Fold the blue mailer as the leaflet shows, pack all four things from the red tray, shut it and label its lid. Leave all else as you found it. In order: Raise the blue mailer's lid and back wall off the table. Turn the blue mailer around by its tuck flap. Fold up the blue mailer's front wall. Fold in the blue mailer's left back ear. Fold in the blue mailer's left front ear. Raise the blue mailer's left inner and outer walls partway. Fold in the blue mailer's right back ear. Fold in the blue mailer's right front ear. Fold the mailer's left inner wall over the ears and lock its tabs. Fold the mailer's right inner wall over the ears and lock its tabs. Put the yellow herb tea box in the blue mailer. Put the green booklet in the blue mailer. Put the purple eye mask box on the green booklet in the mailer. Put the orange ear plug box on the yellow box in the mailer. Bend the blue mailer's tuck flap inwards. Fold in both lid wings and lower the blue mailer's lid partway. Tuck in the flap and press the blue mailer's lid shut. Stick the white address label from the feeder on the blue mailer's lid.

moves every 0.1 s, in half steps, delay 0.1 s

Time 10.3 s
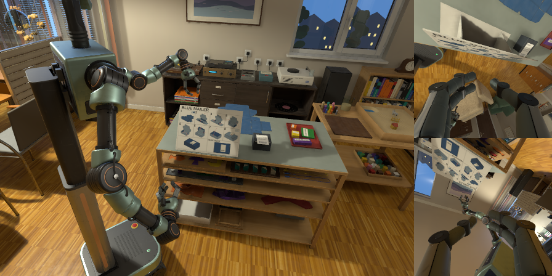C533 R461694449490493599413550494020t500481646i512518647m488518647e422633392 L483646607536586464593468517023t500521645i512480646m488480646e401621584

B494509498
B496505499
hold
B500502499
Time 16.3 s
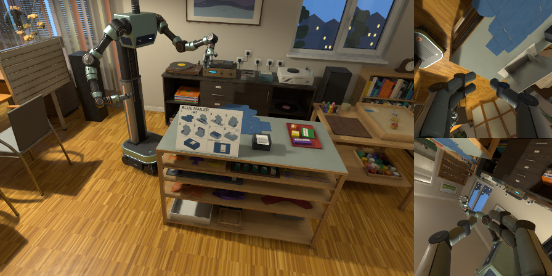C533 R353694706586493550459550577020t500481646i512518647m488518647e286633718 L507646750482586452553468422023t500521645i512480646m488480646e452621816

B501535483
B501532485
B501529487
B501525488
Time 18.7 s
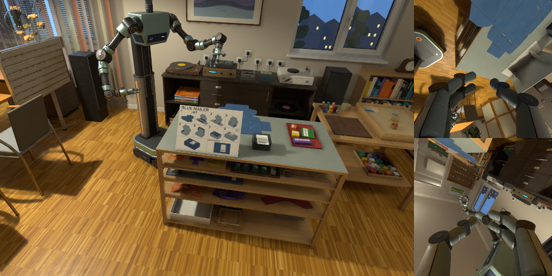C533 R363695732592493539470550581020t500481646i512518647m488518647e296633751 L521646755476586455543468416023t500521645i512480646m488480646e474621828

B518531478
B520535475
B522538473
B524542470
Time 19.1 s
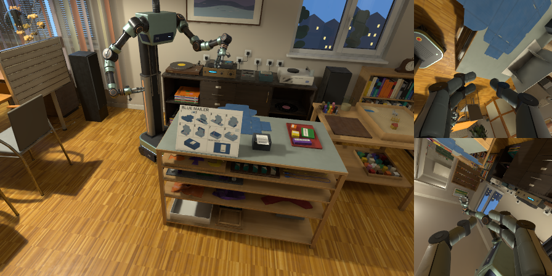C533 R371695738594493532476550583020t500481646i512518647m488518647e305633762 L530646751473586457537468413023t500521645i512480646m488480646e487621827

B526545468
B527547466
B530551464
B531552463
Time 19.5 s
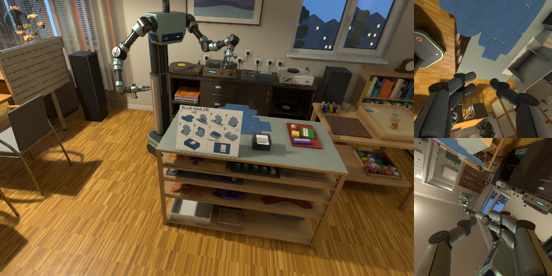C533 R383695748597493522484550585020t500481646i512518647m488518647e320633777 L542646745469586460528468409023t500521645i512480646m488480646e507621824

B532554461
B533556459
B534557458
B536560456
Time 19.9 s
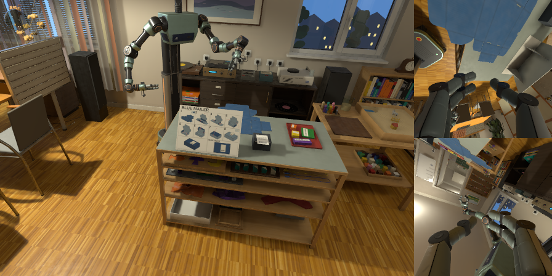C533 R400695758599493509496550587020t500481646i512518647m488518647e345633798 L558646733464586465515468407023t500521645i512480646m488480646e537621816

B536561456
B537562456
B538564454
B538563454
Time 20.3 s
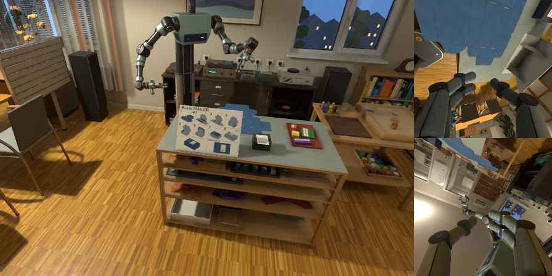C533 R417695766600493497506550587020t500481646i512518647m488518647e363633810 L571646722460586469504468405023t500521645i512480646m488480646e556621808

B539564453
B539564454
B539566453
B538564454
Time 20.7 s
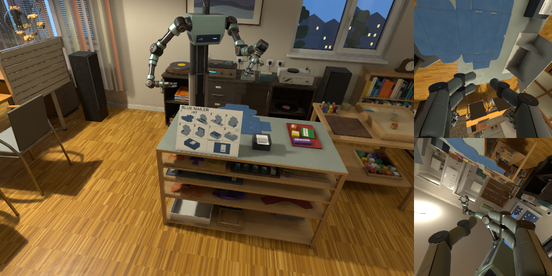C533 R438695771598493483518550585020t500481646i512518647m488518647e390633822 L584646706456586475491468406023t500521645i512480646m488480646e581621794

B538564454
B538564454
B537562455
B538562454
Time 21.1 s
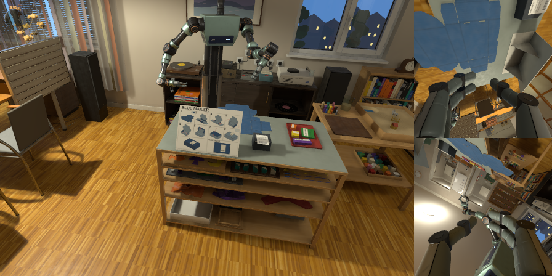C533 R459694774595493469530550581020t500481646i512518647m488518647e419633831 L595646690453586482478468408023t500521645i512480646m488480646e604621777

B535559457
B534558458
B534557459
B532554461
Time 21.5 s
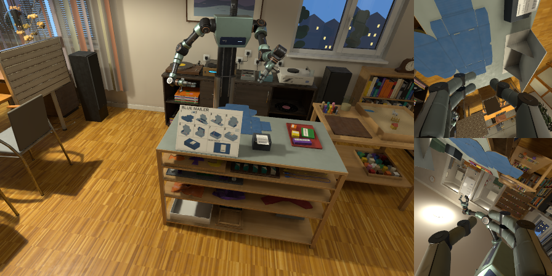C533 R479695774590493457540550577020t500481646i512518647m488518647e448633836 L602646672451586488466468412023t500521645i512480646m488480646e624621757

B530552463
B529550464
B529549465
B526544468
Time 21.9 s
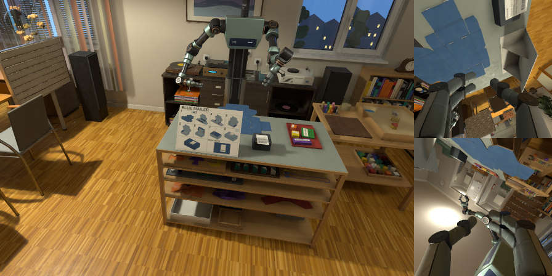C533 R498694771584493446550550571020t500481646i512518647m488518647e478633837 L608646655450586494455468417023t500521645i512480646m488480646e641621734

B524541470
B522539472
B521537474
B519532477
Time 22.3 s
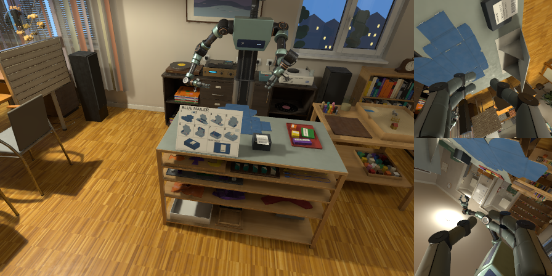C533 R509695768580493440555550567020t500481646i512518647m488518647e492633836 L610646644449586498448468420023t500521645i512480646m488480646e648621722

B516528480
B514526482
B512522484
B510518487
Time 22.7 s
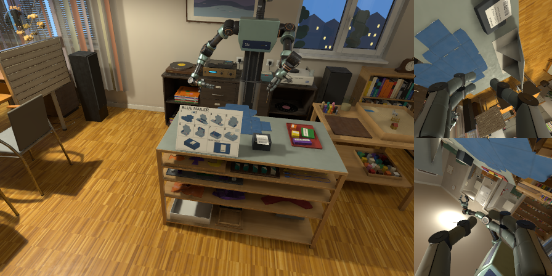C533 R519694765576493435559550563020t500481646i512518647m488518647e508633833 L611646635449586502443468424023t500521645i512480646m488480646e655621708

B508515489
B506511492
B504506496
hold
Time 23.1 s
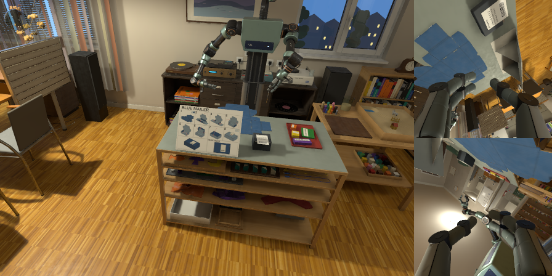C533 R523694764574493433561550562020t500481646i512518647m488518647e513633833 L611646631449586503442468425023t500521645i512480646m488480646e657621704

hold
hold
hold
hold
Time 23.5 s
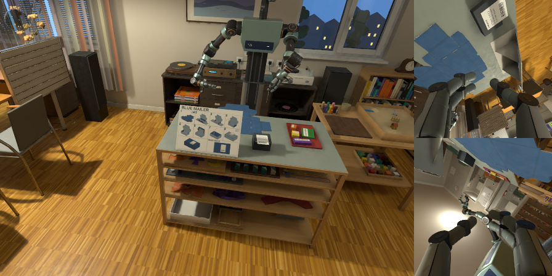C533 R522695764574493433561550562020t500481646i512518647m488518647e513633832 L611646632449586503442468425023t500521645i512480646m488480646e657621703

hold
hold
R502504501 L503504503
R501514503e500516500 L501512503e500514500
